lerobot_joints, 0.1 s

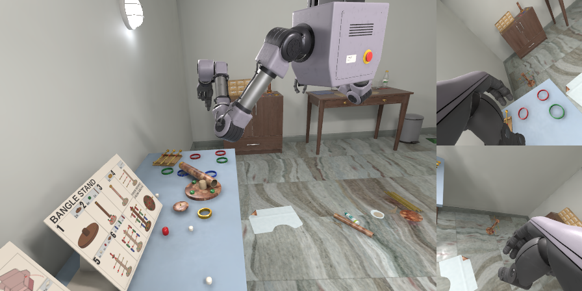R joints 17 34 117 40 -92 3, 516 -369 1103, 0 0 -100, 97 26 0, 23, tips 15 28 124, 22 65 126, 5 66 125, -11 40 66, -27 37 60. L joints 13 31 131 39 -97 0, 475 317 1124, 7 6 -100, -91 42 -4, 60, tips 14 -9 124, 24 -84 126, 5 -83 125, -11 -40 66, -27 -37 59. Torso joints 564. Base. Camera -636 837 1380, 83 -42 -36, -47 -88 -7
{"right_j1.pos": 17.0, "right_j2.pos": 33.5, "right_j3.pos": 117.2, "right_j4.pos": 40.1, "right_j5.pos": -91.8, "right_j6.pos": 3.0, "right_grip.pos": 24, "right_thumb_x.pos": 14.7, "right_thumb_y.pos": 27.6, "right_thumb_z.pos": 124.3, "right_index_x.pos": 22.1, "right_index_y.pos": 65.5, "right_index_z.pos": 125.5, "right_middle_x.pos": 5.0, "right_middle_y.pos": 65.5, "right_middle_z.pos": 125.2, "right_ring_x.pos": -11.3, "right_ring_y.pos": 40.2, "right_ring_z.pos": 66.0, "right_little_x.pos": -27.0, "right_little_y.pos": 37.4, "right_little_z.pos": 59.6, "left_j1.pos": 12.8, "left_j2.pos": 30.6, "left_j3.pos": 131.0, "left_j4.pos": 39.2, "left_j5.pos": -97.0, "left_j6.pos": -0.5, "left_grip.pos": 63, "left_thumb_x.pos": 14.1, "left_thumb_y.pos": -8.6, "left_thumb_z.pos": 124.2, "left_index_x.pos": 23.9, "left_index_y.pos": -84.3, "left_index_z.pos": 125.9, "left_middle_x.pos": 5.0, "left_middle_y.pos": -83.5, "left_middle_z.pos": 125.5, "left_ring_x.pos": -11.3, "left_ring_y.pos": -40.0, "left_ring_z.pos": 65.9, "left_little_x.pos": -27.0, "left_little_y.pos": -37.5, "left_little_z.pos": 59.5, "t1.pos": 563.7, "forward.pos": 0.0, "left.pos": 0.0, "turn_left.pos": 0.0}

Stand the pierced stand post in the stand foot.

{"right_j1.pos": 17.0, "right_j2.pos": 33.5, "right_j3.pos": 117.1, "right_j4.pos": 40.1, "right_j5.pos": -91.8, "right_j6.pos": 2.9, "right_grip.pos": 24, "right_thumb_x.pos": 14.8, "right_thumb_y.pos": 27.3, "right_thumb_z.pos": 124.3, "right_index_x.pos": 22.2, "right_index_y.pos": 65.6, "right_index_z.pos": 125.6, "right_middle_x.pos": 5.0, "right_middle_y.pos": 65.7, "right_middle_z.pos": 125.3, "right_ring_x.pos": -11.3, "right_ring_y.pos": 40.4, "right_ring_z.pos": 66.6, "right_little_x.pos": -27.0, "right_little_y.pos": 37.6, "right_little_z.pos": 60.2, "left_j1.pos": 9.2, "left_j2.pos": 24.2, "left_j3.pos": 131.3, "left_j4.pos": 25.5, "left_j5.pos": -95.2, "left_j6.pos": 0.3, "left_grip.pos": 62, "left_thumb_x.pos": 14.6, "left_thumb_y.pos": -8.9, "left_thumb_z.pos": 124.3, "left_index_x.pos": 23.9, "left_index_y.pos": -84.7, "left_index_z.pos": 126.2, "left_middle_x.pos": 5.0, "left_middle_y.pos": -83.7, "left_middle_z.pos": 125.4, "left_ring_x.pos": -11.5, "left_ring_y.pos": -40.0, "left_ring_z.pos": 65.8, "left_little_x.pos": -27.3, "left_little_y.pos": -37.4, "left_little_z.pos": 59.2, "t1.pos": 563.7, "forward.pos": 0.0, "left.pos": 0.0, "turn_left.pos": 0.0}
